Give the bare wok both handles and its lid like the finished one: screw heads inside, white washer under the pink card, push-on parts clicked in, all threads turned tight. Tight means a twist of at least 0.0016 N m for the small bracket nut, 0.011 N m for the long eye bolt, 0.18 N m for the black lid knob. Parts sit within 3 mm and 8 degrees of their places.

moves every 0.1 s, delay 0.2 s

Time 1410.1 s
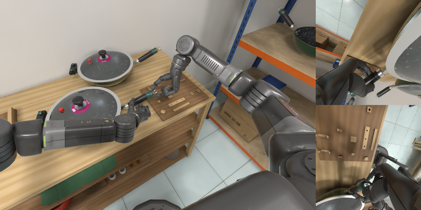C551 R498617363413545482549583471015t515526624i515568625m506544574r490540564l478539558e576583318 L475629357488502599454411496024t515473624i524434625m507435625r490457555l478458551e409572279 E478550

R500500499527487506500r500500501e523500490
R500500499541479509500
R500499498547476510500
R500498498547476510500
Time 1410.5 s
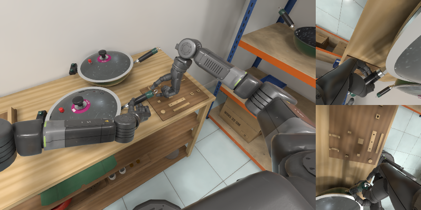C551 R498618364412545482546589499017t515525624i515569625m506544574r490540566l478539559e580583316 L475629357488502599454411497024t515473624i524434625m507435625r490457555l478458551e409572279 E478550

R500498499547476510500
R500499500548476511500
R500499499547476511500e526503476
R500499499542479509500
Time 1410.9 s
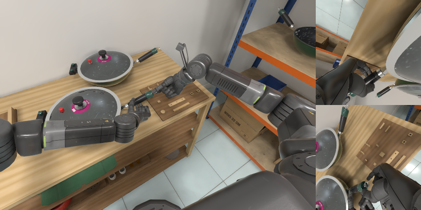C551 R498618364413545482522569569017t515525624i515569625m506544574r490540566l478539559e594585306 L475629357488502599454411496024t515473624i524434625m507435625r490457555l478458551e409572279 E478550

R500499499532484507500e512497490
R500499500524488506500
R499499500521490505500
R499500499520490504500
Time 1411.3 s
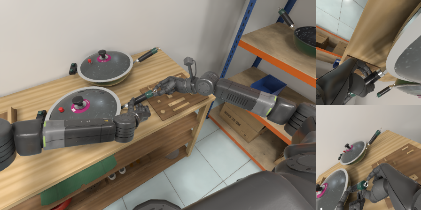C551 R498617364413545482492524597017t515525624i515569625m506544574r490540566l478539559e602585299 L475629357488502599454411496024t515473624i524434625m507435625r490457555l478458551e409572279 E478550

R499499499520490504500e495520489
R499499499520490504500e487538481
R499499498521490504500e479548476
R500499498521489505500e471549476
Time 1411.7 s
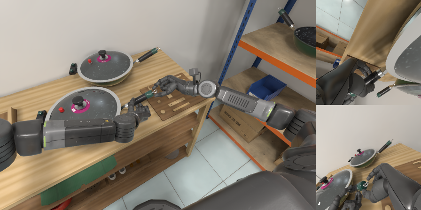C551 R497618364413545482477495597017t515525624i515569625m506544574r490540566l478539559e602589296 L475629357488502599454411496024t515473624i524434625m507435625r490457555l478458551e409572279 E478550

R500498499523488505500e463546479
R499498500529485506500e449545484
R499499499536482507500e441537494
R499500499541479509500
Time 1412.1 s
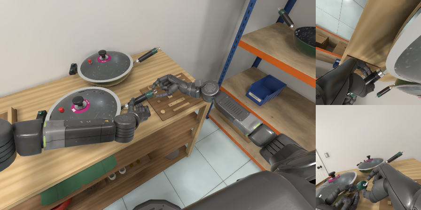C551 R498618364413545482461458582017t515525624i515569625m506544574r490540566l478539559e584613286 L475629357488502599454411496024t515473624i524434625m507435625r490457555l478458551e409572279 E478550

R499498499545477510500
R499497499536482508500
R500497498518491504500
hold
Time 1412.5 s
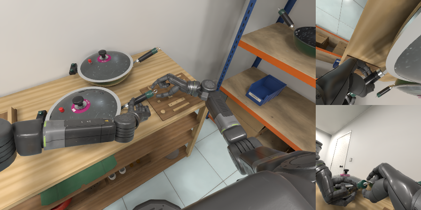C551 R498618365412544482452421537017t515525624i515569625m506544574r490540566l478539559e569617291 L475629358488502599454411497024t515473624i524434625m507435625r490457555l478458551e409572279 E478550

hold
hold
R499499499
hold
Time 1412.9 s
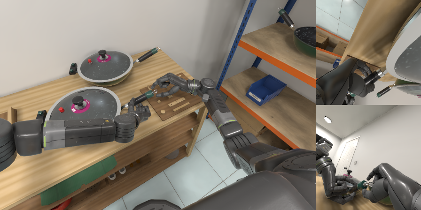C551 R498617364412544482452417528017t515525624i515569625m506544574r490540566l478539559e566615294 L475629357488502599454411496024t515473624i524434625m507435625r490457555l478458551e409572279 E478550

Rt500503500i500497500
R500499499500500499500t500504500i500496500
Rt500504500i500496500
Rt500504500i500496500
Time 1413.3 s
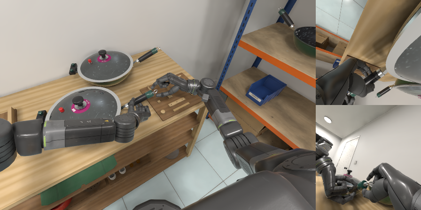C551 R498618364412545482452417528015t515526624i515567625m506544574r490540566l478539559e566615294 L475629357488502599454411496024t515473624i524434625m507435625r490457555l478458551e409572279 E478550

Rt500504500i500496500
Ri500496500
Rt500503500i500495500
Rt500503500i500495500
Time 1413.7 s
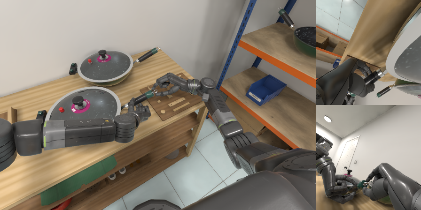C551 R498618364413545482451417528007t515531624i515562625m506544574r490540566l478539559e566615294 L475629357488502599454411496024t515473624i524434625m507435625r490457555l478458551e409572279 E478550

R499499499496503499500t500504500i501495500
R499499499479511495500t500504500i501495500
R500499498463519492500t500504500i501495500
R500499497459521491500t500504500i500495500e540499476
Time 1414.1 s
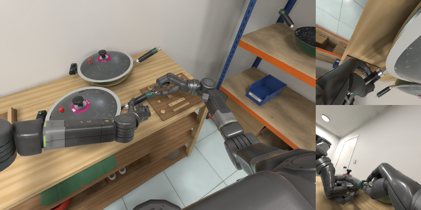C551 R498618364413545482451420534000t515535624i516557626m506544574r490540566l478539559e567615294 L475629357488502599454411497024t515473624i524434625m507435625r490457555l478458551e409572279 E478550

R500498498462521492500t500504500i500500499
R499499499466519493500t500504500i500501499e544478498
R499499498470516494500i500500499
R499499499472515494500t500502499i501493499m500500499r500500499
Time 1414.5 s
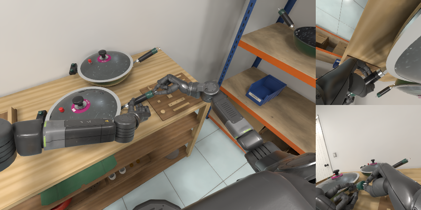C551 R498618364413546482462460583000t515540624i516553625m506544574r490540566l478539559e581615285 L475629357488502599454411496024t515473624i524434625m507435625r490457555l478458551e409572279 E478550

R499498498472514494500t501504498i502489497m500500497r500500497l501500498e520477511
R499498498471515494500e502495505
R498499498470516494500t501506498i501494498m500500497r500500497l501500497e486511500
R499499499471516494500t501508497m500500497r500500497e480514502
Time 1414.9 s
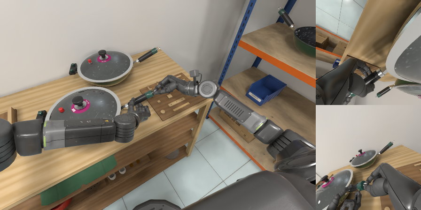C551 R498618364413546481479500598000t515541624i517549625m506544572r490540564l479539558e594604288 L475629357488502599454411497024t515473624i524434625m507435625r490457555l478458551e409572279 E478550

R500499499480511495500i500494498m500500497r500500497l500500498
Rt501507498m500500497r500500497l500500498 Lt500485496
R499499499498501499500i501493497m500500497r500500497l500501498
Rm500500497l501501498
